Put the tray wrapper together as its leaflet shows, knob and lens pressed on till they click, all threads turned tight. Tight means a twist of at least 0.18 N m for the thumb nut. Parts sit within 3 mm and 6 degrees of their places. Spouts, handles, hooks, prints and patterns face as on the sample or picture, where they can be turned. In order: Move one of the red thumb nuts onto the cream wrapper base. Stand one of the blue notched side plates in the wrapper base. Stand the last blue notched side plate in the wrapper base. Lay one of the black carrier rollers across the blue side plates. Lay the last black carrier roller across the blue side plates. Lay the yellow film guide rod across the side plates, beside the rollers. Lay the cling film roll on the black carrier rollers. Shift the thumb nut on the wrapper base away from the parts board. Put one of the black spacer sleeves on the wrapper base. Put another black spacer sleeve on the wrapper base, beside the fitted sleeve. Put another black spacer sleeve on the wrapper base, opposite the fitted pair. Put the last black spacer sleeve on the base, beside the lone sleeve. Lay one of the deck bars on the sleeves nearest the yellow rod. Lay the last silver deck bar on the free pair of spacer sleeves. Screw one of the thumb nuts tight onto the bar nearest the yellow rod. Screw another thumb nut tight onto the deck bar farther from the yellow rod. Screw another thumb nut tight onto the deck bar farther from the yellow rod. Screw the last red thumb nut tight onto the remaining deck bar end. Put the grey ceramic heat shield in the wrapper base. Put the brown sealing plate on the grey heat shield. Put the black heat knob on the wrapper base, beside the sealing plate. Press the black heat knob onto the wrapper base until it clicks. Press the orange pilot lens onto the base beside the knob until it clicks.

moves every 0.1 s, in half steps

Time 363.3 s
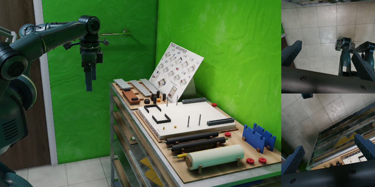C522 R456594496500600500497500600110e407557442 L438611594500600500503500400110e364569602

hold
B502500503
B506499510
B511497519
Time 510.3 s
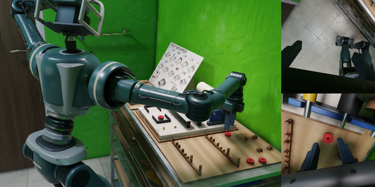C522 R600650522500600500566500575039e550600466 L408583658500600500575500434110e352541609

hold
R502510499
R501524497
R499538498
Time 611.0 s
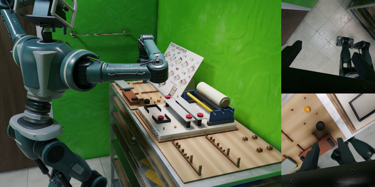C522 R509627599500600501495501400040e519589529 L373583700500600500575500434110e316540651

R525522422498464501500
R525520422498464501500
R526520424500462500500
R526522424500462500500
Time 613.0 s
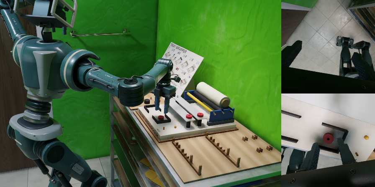C522 R527644545500600500575500434040e493594478 L373583700500600500575500434110e316540651

R500534500
R499542498
R499536498
R500524500
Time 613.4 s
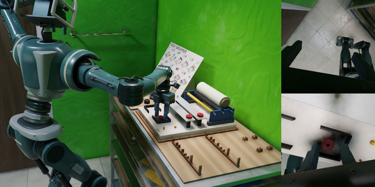C522 R527651545500600500575500434040e493593478 L373583700500600500575500434110e316540651

hold
R500502500
R500500500500500500476
hold
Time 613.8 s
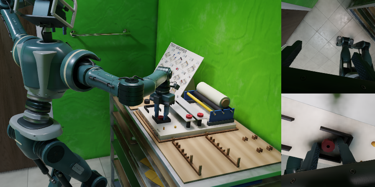C522 R527652545500600500575500434040e493593478 L373583700500600500575500434110e316540651

hold
hold
hold
hold
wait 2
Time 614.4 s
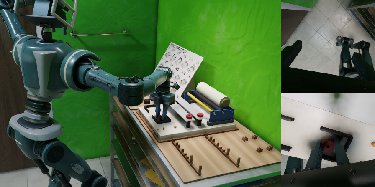C522 R527652545500600500575500434026e493593478 L373583700500600500575500434110e316540651

R501486502
R503470505500498500500
R510448517500492500500
R517432532500482500500
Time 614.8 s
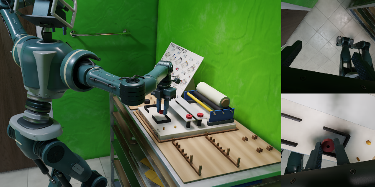C522 R528646546500600500577500436026e494593479 L373583700500600500575500434110e316540651

R527440549498474501500
R536458563498468501500
R539476570500464500500
R539486570500462500500
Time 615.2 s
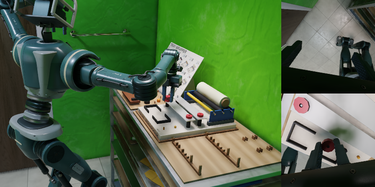C522 R536636561500600499591500458026e505594492 L373583700500600500575500434110e316540651

R541492569500464500500
R541494569502464499500e537496571
R539494570502464499500e532492569 Le498498501
R538496568501464497500
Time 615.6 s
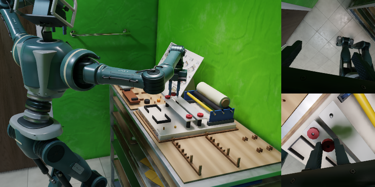C522 R545634576500600500599500485026e514593507 L373583700500600500575500434110e316540651

R535500561499468498500
R529506548500474500500
R519512531500484500500
R510514517502490499500
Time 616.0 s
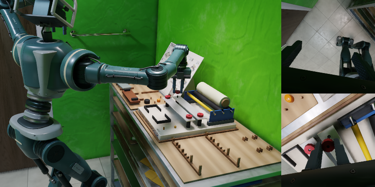C522 R550636585500600499600500501026e518593519 L373583700500600500575500434110e316540651

R505510506
hold
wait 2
R500500500
R500504500
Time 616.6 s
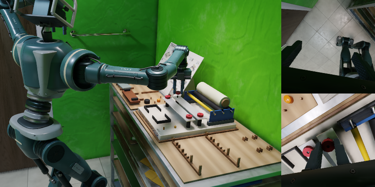C522 R551637586500600500600500503026e518593520 L373583700500600500575500434110e316540651

R500510500
R499512498
R499510498
R500510500
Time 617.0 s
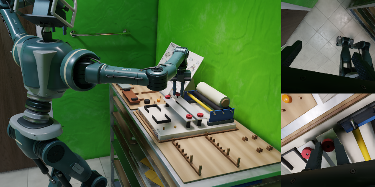C522 R551639586500600500600500503026e518594519 L373583700500600500575500434110e316540651

R500512500
R500510500
R500506500500502500500
hold
